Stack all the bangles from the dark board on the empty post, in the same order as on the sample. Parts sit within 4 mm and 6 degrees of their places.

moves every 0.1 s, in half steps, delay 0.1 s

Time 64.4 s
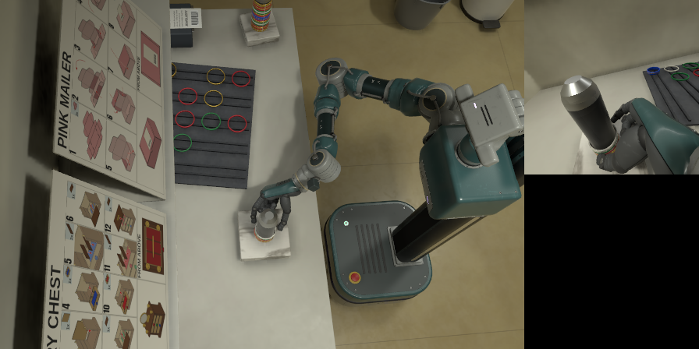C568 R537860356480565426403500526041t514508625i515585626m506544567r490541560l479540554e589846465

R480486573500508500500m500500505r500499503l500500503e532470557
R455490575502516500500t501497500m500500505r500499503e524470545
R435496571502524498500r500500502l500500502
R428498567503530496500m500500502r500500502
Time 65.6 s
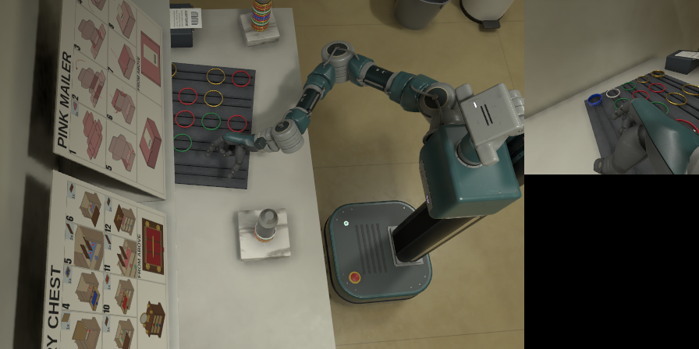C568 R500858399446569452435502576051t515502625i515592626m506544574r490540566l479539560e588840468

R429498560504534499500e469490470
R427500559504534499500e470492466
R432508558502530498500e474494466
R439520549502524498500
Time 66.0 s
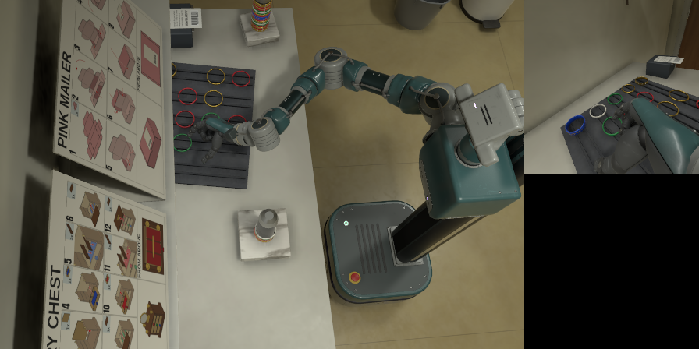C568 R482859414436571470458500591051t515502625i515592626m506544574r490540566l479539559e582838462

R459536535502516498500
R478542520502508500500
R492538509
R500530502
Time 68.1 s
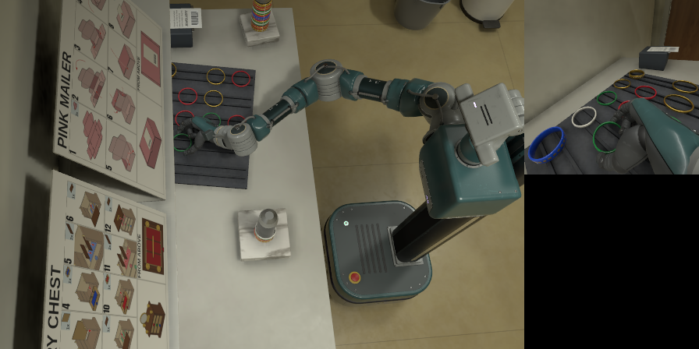C568 R475875420435572476465500594037t515511624i515582625m506544572r490540564l479539558e582844457

R502484498m500500497l501501497e493488503
R505468497m500500497r500501498
R510448492500498500500
R516434483500494500500
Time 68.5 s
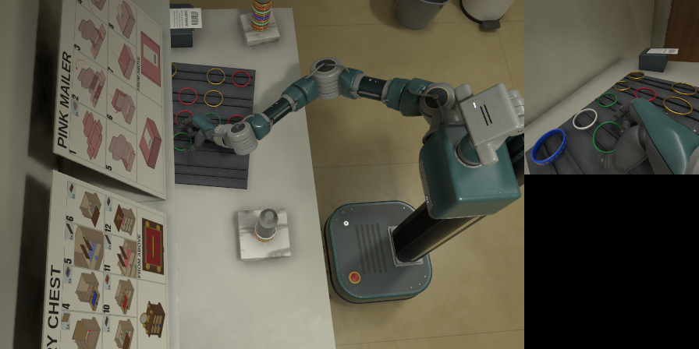C568 R476871420435572476465500594036t515511624i516582626m506544568r490541561l479540555e581841459

R529424467498486502500
R544422452498480502500e504476523
R557430440498474502500e506478524
R560438432498472502500e506484520
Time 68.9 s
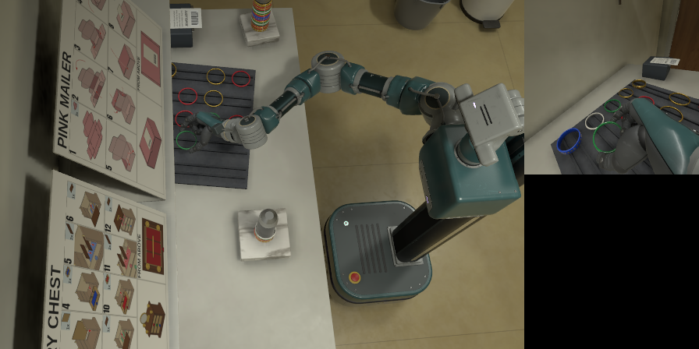C568 R483855412437571468455500589036t515511624i516582626m506544568r490541561l479540555e582836463

R563444429498468502500e505484517
R562444431498466502500
R562444431497466504500
R563444429495464503500
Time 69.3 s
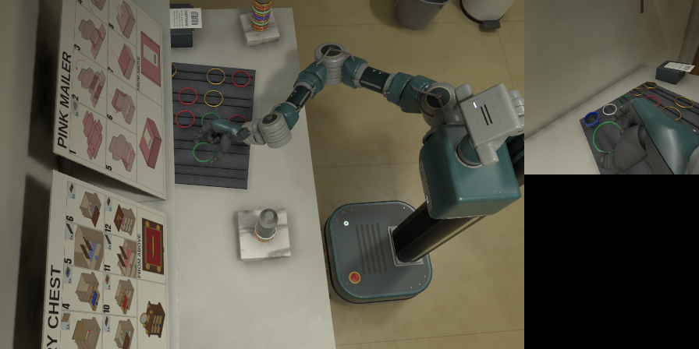C568 R496843397446570453435501576036t515511624i516582626m506544568r490541561l479540555e583833466

R563446427496464501500
R563448429498464502500e495482503
R563450427497464504500e492482498
R565454425497466504500e489484494
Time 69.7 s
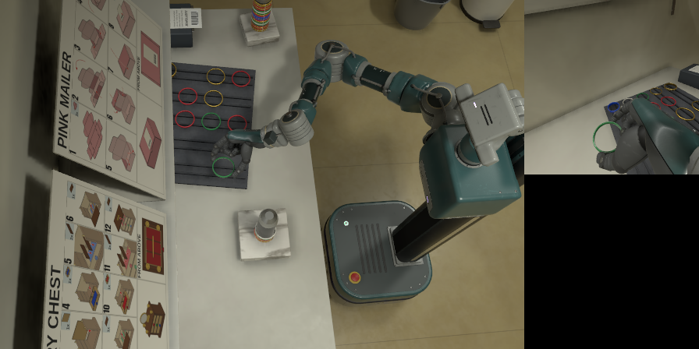C568 R510832381458567439418501557036t515511624i516582626m506544568r490541561l479540555e581830466

R568460422498468502500
R568466422498470502500
R566476423498474502500
R561484426498478502500
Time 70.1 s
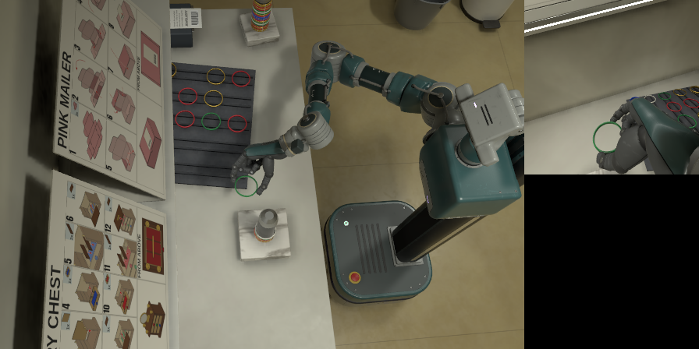C568 R525824364472566430407500537036t515511624i516582626m506544568r490541561l479540555e577829461

R555494437498484502500t502505500i500495500m500500499r499501499l500500499
R544504450498490500500
R529512467e493506484
R518516481500498500500
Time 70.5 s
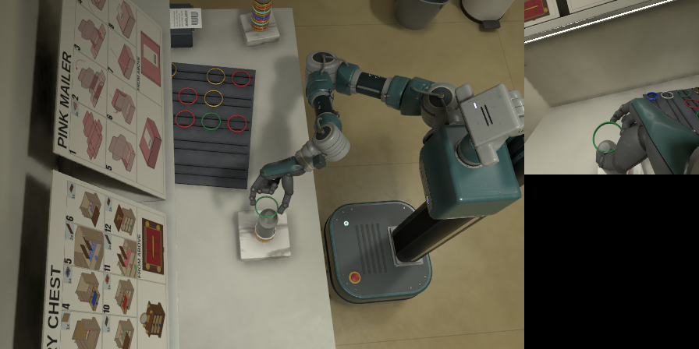C568 R535823352480565426404500527036t517511625i515582626m506544567r490542560l479540554e574830454

hold
hold
Rt499505500
hold
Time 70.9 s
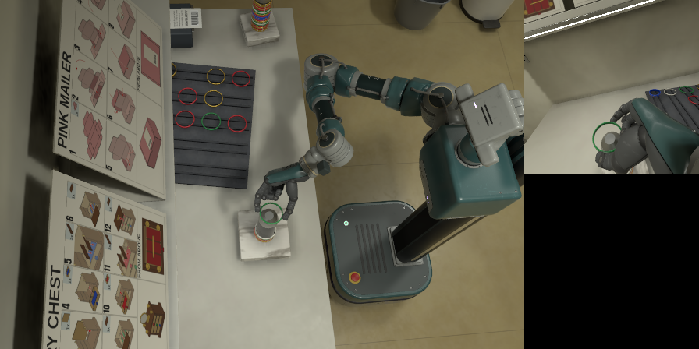C568 R537825351480565426404500527036t517511625i515582626m506544567r490542560l479540554e574831454

R500502498
R501512496
R499524496
R498536498
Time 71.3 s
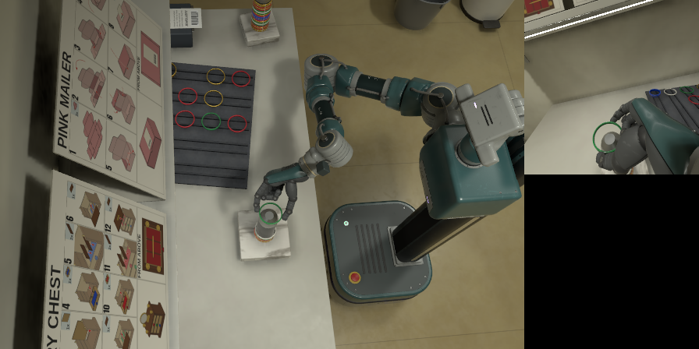C568 R536827351480565426404500527036t516511625i515582626m506544567r490542560l479540554e575832454

R500548500
R504558499
R504566499e523534517
R502570498e525532517
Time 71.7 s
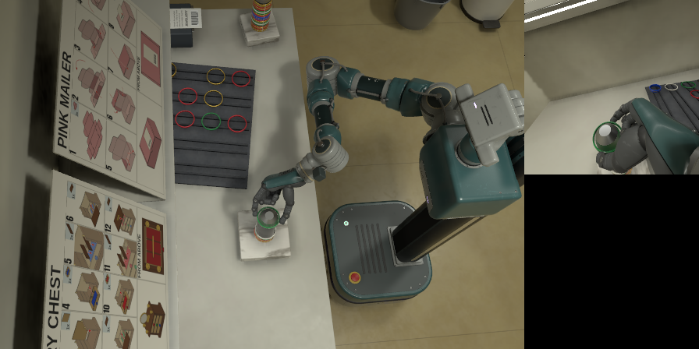C568 R536840351480565426404500526036t516511625i515582626m506544567r490542560l479540554e579839456

R502568498500500502500e524530513
R504562499
R502554498
R502542498
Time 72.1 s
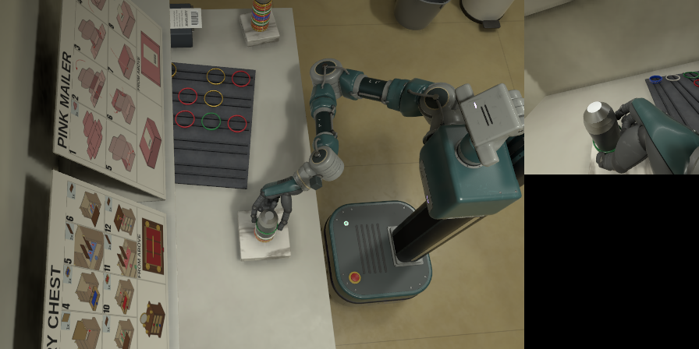C568 R536853351480564426404500526036t516511625i515582626m506544567r490542560l479540554e584846458

R502534498
R502524498
R502518498
hold
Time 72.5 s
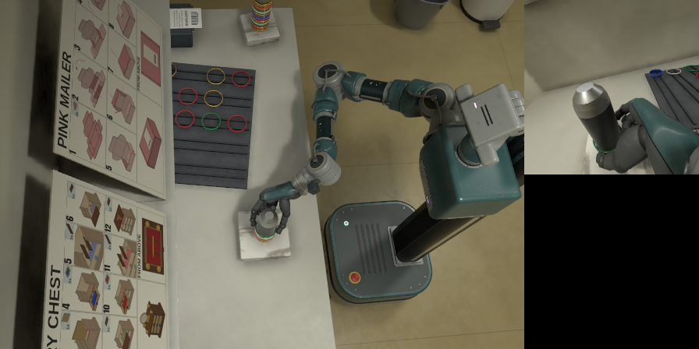C568 R536859351480564426404500526036t516511625i515582626m506544567r490542560l479540554e586849458

hold
hold
R502498500t500502500i500497500
R502498502t500499500i500499500
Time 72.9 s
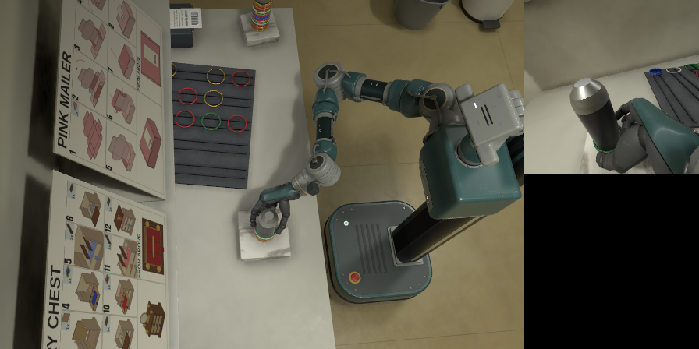C568 R536860351480564426404500526036t516511625i515582626m506544567r490542560l479540554e586849459

R503500505i500501500
R505500507t500498500i500502500
R507496516t500498500i500503500
R509492528t500497500i500503500
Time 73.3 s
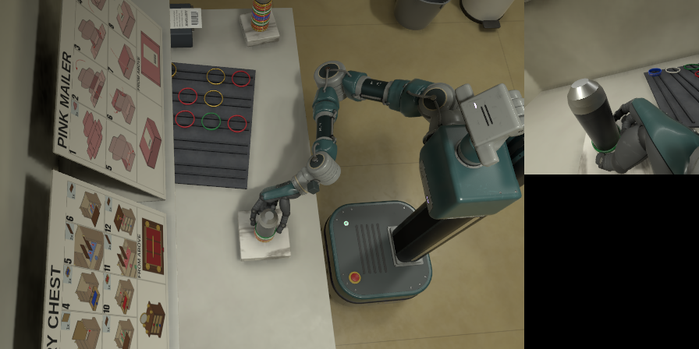C568 R536859352479564426404500526039t516509625i515583626m506544567r490542560l479540554e587848461

R511488547t500492500i500508500m500500503r500500502l500500502e523474551
R509488567m500500505r500498503
R494488584500506498500m500500505r500499505
R479492596500514498500m500500504r500499503l500500502
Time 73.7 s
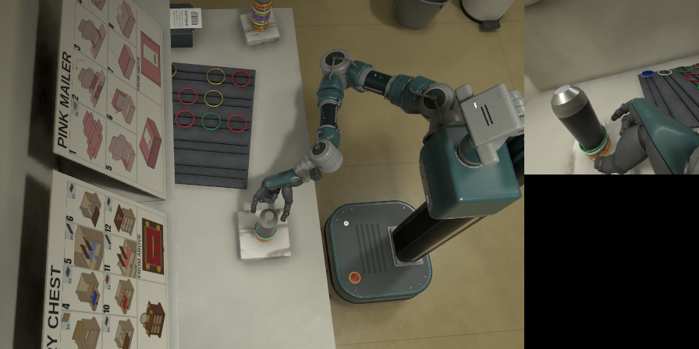C568 R537857367478564427404500528051t516502625i515591626m506544571r490540563l478540556e594842473

R468496600502520498500r500500502e545462560
R463498599502524498500t499500500m500500502r500500502l500500502e539462550
R459498596502526498500e535464541
R459498596502528498500
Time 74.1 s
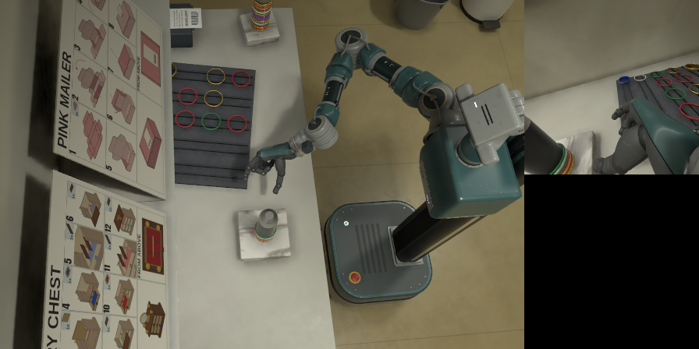C568 R530856386469565431409501542051t515501625i515591626m506544574r490540565l478540558e603835484

R459498598504532499500l501500501
R461500596505534497500
R461500596505534497500l501499501
R461500594502536498500
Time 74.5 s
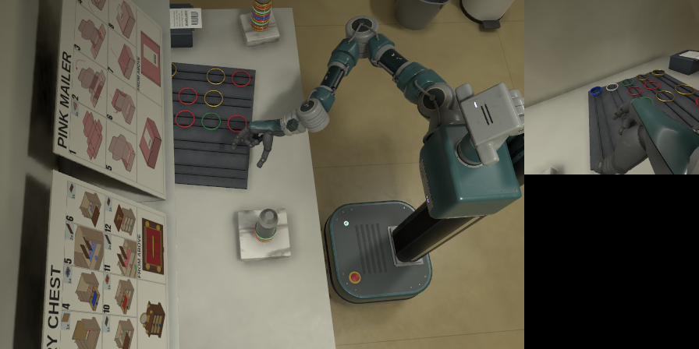C568 R519856410454568443423501564051t515501625i515591626m506544574r490540566l479540559e608831489

R459500596502536498500e510484510
R459498596505534497500e505484507
R459496596505532497500e503488505
R459498594503532496500e501490504
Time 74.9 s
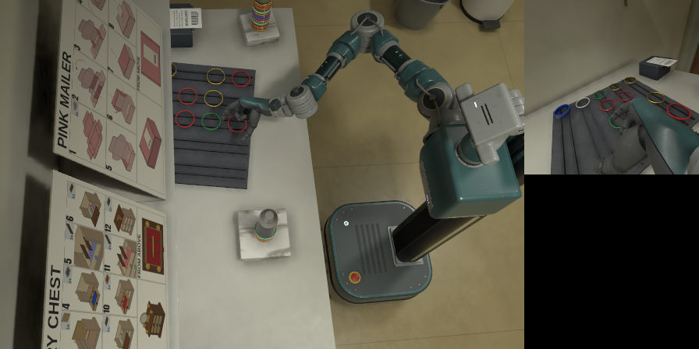C568 R511857429444570456439501579051t515501625i515592626m506544574r490540566l479539559e610828491

R459500594502530498500
R459500594504528499500
R465508585504524499500
R471520568502520498500
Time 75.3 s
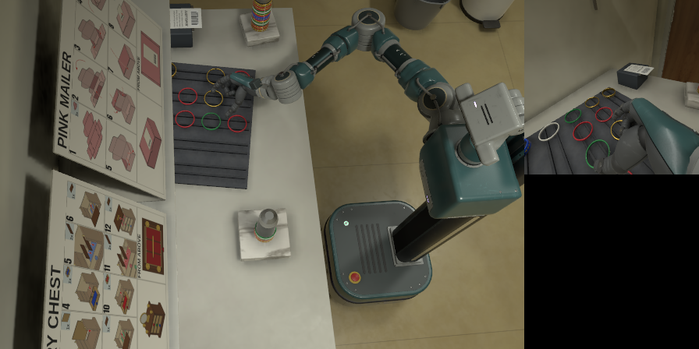C568 R501857451437572470457501590051t515501625i515592626m506544574r490540566l479539559e609827491

R484538540502512500500
R495550513502506500500
R502546498500504500500
R503532496
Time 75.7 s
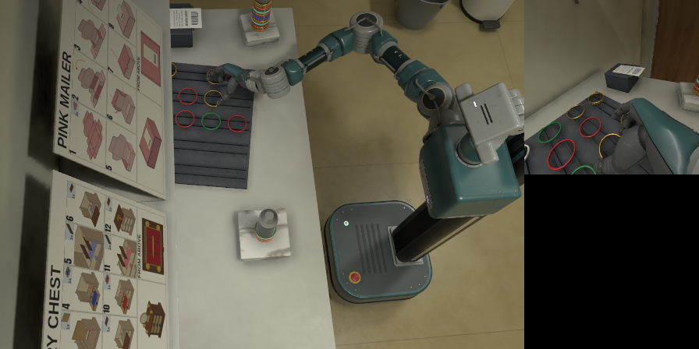C568 R498867458435572475465500594051t515501625i515592626m506544574r490540566l479539559e609831489

R503516496
hold
hold
hold
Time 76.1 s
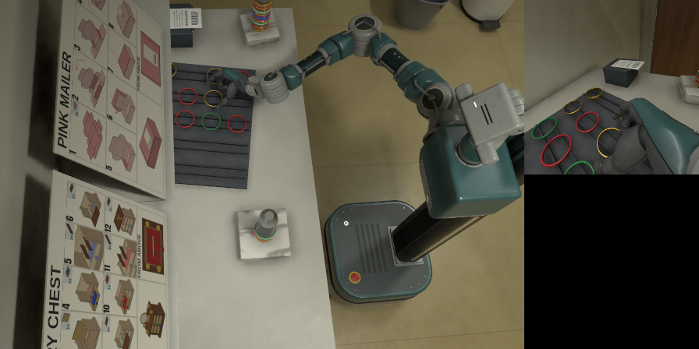C568 R498869458435572475465500594051t515501625i515592626m506544574r490540566l479539559e609832489

R502510500502500500500t500504500i500496500
R504524503t500509500i500491500
R504528501t500510500i500490500e502504500
R502520498t500501500i500499500
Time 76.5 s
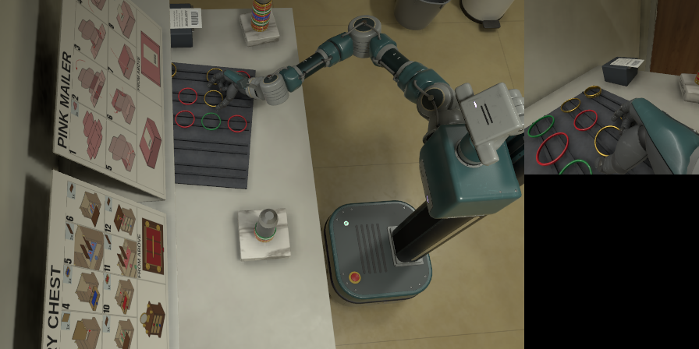C568 R498873459435572476465500594040t515509625i515584626m506544574r490540566l479539559e609833489

R502510498t500504500i500497500m500500497r500500497l500500498
Rt500502500m500499500r500500499l500500501
Rm500500501r500500501l500500501
Rt500499500i500499500r500500501
Rt500503500i500496500m500500498r500500499l500500498
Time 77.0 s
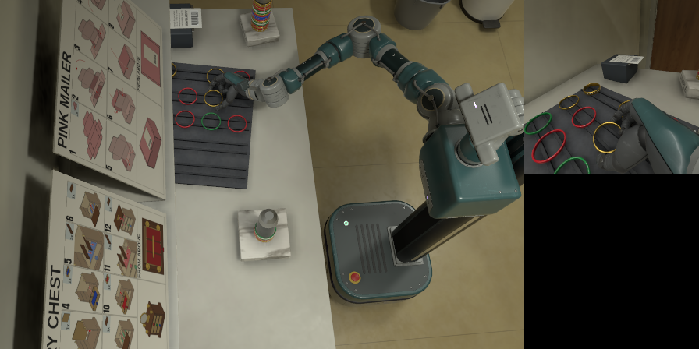C568 R498875459435572476465500594038t515510625i515582626m506544574r490540566l479539559e609833489

Rm500500497r500500497
Rt500504499i500496499m500500497r500500497l501500497
Rt500505499i500496499m500500497r500500497l501501497
R502496498i500495500m500500497
R502484498t500506500m500500497r500501498l500501498
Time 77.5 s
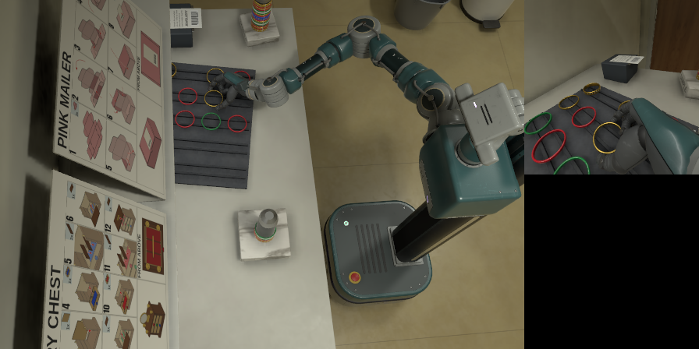C568 R498875459435572476465500594037t515511624i515581625m506544570r490540562l479540556e609833489

R503468496i501494500r500501498
R504450489500498502500
R508436479500494502500
R516430458500490500500
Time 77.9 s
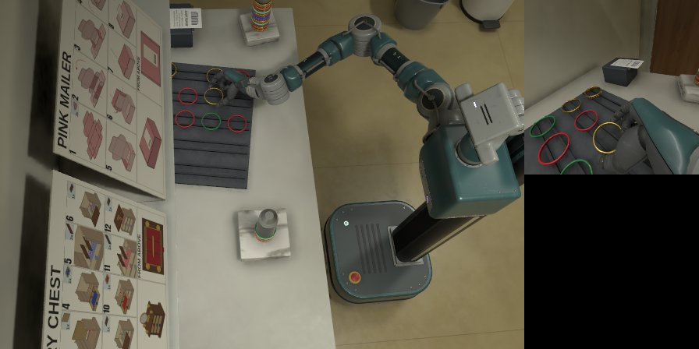C568 R499867457435572475464500593036t515510624i515581626m506544568r490541560l479540555e609830490

R525430436500486500500
R528438420498480502500e494482501
R531448412498478502500e494486501
R534456409498476502500e491494496
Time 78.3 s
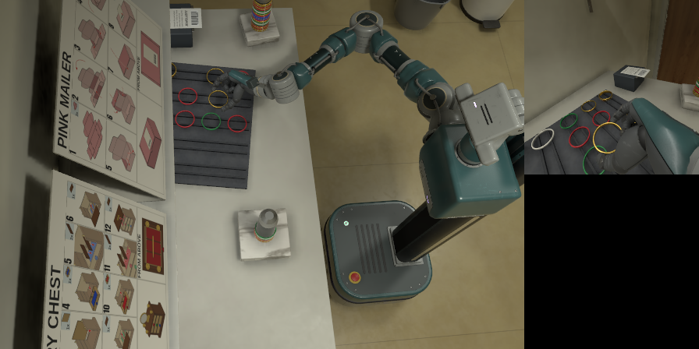C568 R504854443438571467453500588036t515510624i515581626m506544568r490541560l479540555e608827490

R534458407498474502500e487498493
R532456406497472504500e487500493
R532456406497472504500e482498490
R532456408498470502500
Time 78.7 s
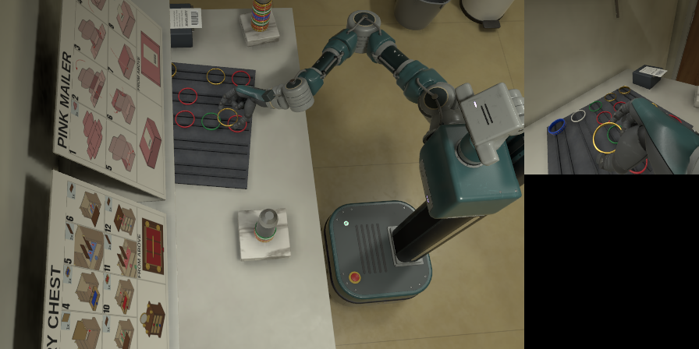C568 R511845423444569455437500578036t515510624i515581626m506544568r490541560l479540555e604827488

R532456406498470502500
R532456406495470503500
R532458406495470503500
R532458406498470502500e464496475
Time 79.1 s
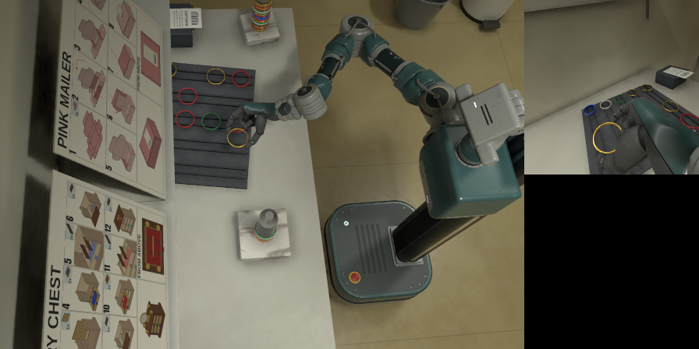C568 R519834400456567441420501560036t515510624i515581626m506544568r490541560l479540555e597828483

R532458406498472502500e459494468
R533462405498472502500e458498463
R535466403498474502500e455502457
R535470403498476502500e453498450
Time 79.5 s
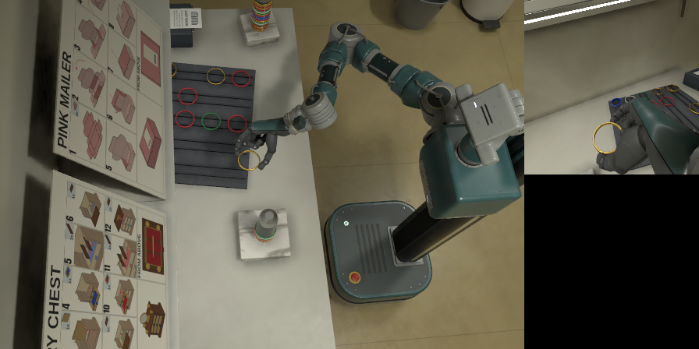C568 R525827383467566433411501545036t515510624i515581626m506544568r490541560l479540555e587827474

R536474401498478502500
R532482406498480502500
R531490412498484502500t502506500m500500499
R527498426498488502500
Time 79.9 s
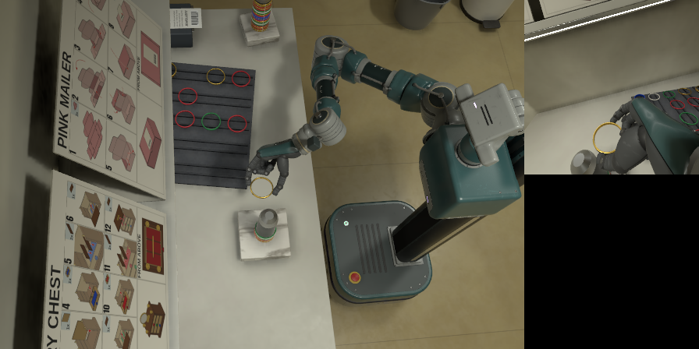C568 R532823362477565427405500531036t515510624i515581626m506544568r490541560l479540555e577828462

R522504441500492502500e477504459
R515512462e488504475
R510514480t499506500
R506510491
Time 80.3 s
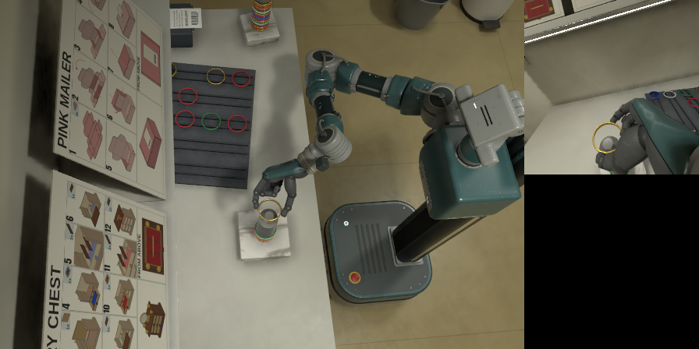C568 R536824351480564426403499526036t516510624i515581626m506544567r490541560l479540555e574829455

hold
hold
hold
R501510496
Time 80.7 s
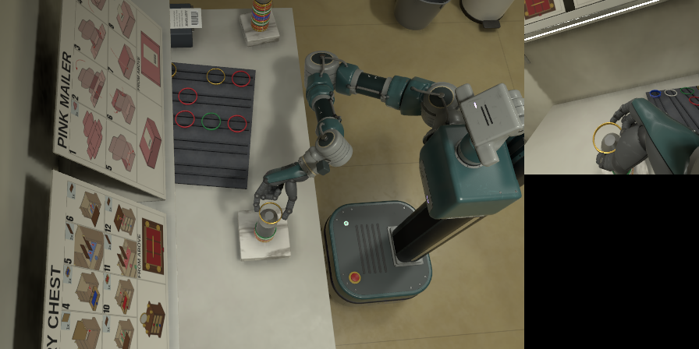C568 R536825351480564426403500526036t515510625i515581626m506544567r490541560l479540555e574829455

R501524496
R501536496
R502544498
R504556501
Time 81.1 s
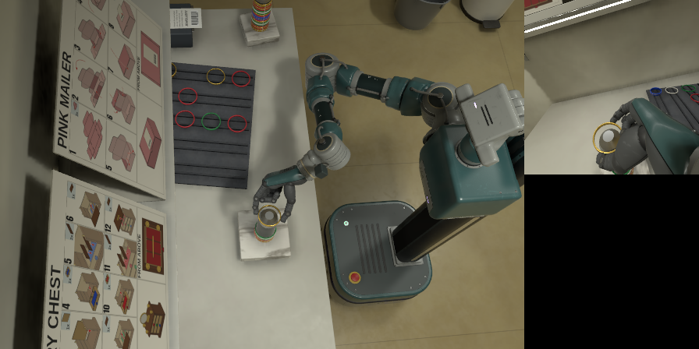C568 R536834351480564426403500526036t515510625i515581626m506544567r490541560l479540555e576834455

R504564501e523534519
R502568500e522530512
R502566498e522530512
R502558498
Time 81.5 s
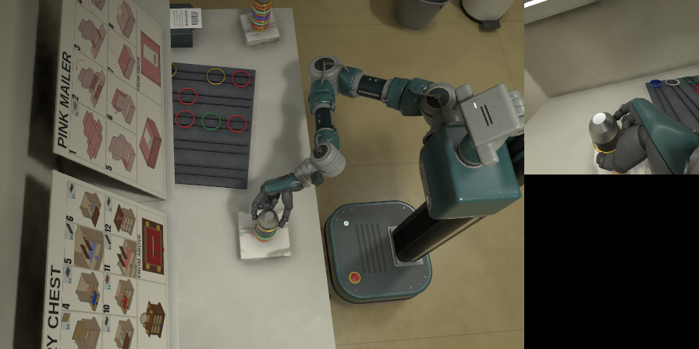C568 R536846351480564426403500526036t515511625i515581626m506544567r490541560l479540555e581841458

R502550498
R502542498
R502534498
R502524498
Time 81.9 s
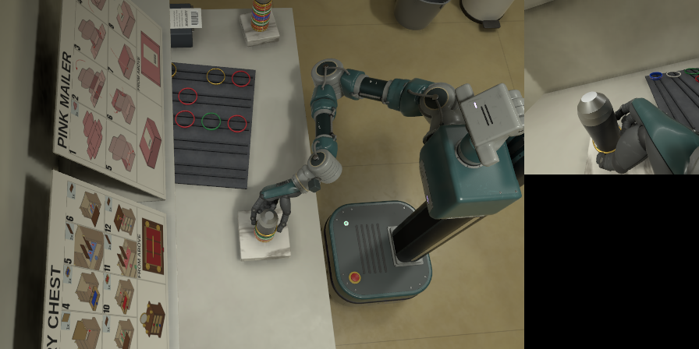C568 R536856351480564426403500526036t515511625i515581626m506544567r490541560l479540555e584846459

R502516498
R502508498
hold
hold
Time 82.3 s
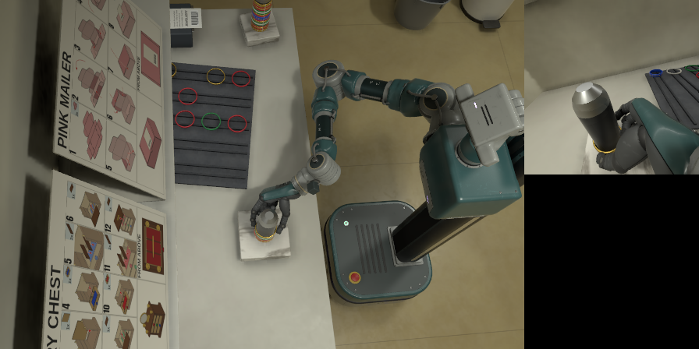C568 R536858351480564426403500526036t515511625i515581626m506544567r490541560l479540555e585847459

hold
R502498500t500503500i500497500
R504498503t500501500i500499500
R503498505t500499500i500501500
R505498507t500498500i500502500
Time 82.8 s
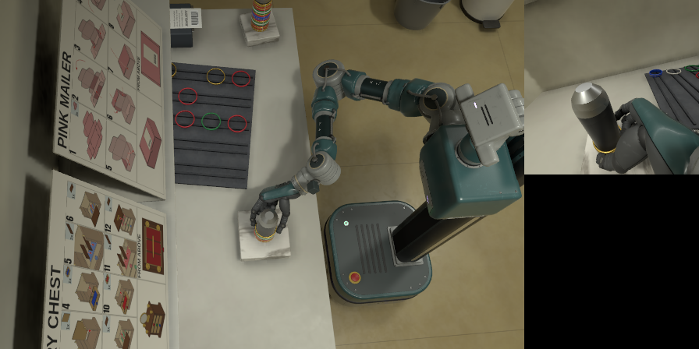C568 R536858351480564426403500526037t515510625i515582626m506544567r490541560l479540555e585847459

R507496516t500497500i500502500
R511494529t500497500i500503500e512484533
R511490549t500492500i500509500m500500503r500500502l500500502e525476552
R509486567t500494500m500500505r500499503e538468566
